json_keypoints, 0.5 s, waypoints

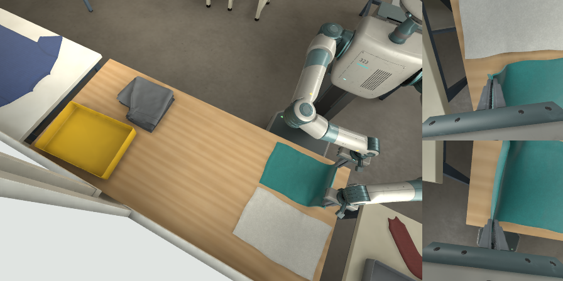R 455 129 879, 0 4 -100, 4 -100 -5, 6. L 681 134 875, 0 4 -100, 4 -100 -4, 5. Base. Camera 1076 -322 1986, -34 -17 -92, -49 87 1
{"right": {"points": [455.6, 123.9, 998.7, 454.7, 142.3, 879.4, 455.7, 116.4, 878.2]}, "left": {"points": [680.5, 129.2, 994.5, 681.1, 121.7, 874.1, 680.1, 146.4, 875.1]}, "base": [0.0, 0.0, 0.000]}

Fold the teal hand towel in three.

{"right": {"points": [459.8, 42.7, 1010.9, 457.9, 80.3, 896.2, 458.9, 53.7, 890.6]}, "left": {"points": [683.9, 53.2, 1005.9, 683.5, 67.8, 886.3, 682.7, 87.4, 890.4]}, "base": [0.1, 0.1, 0.000]}
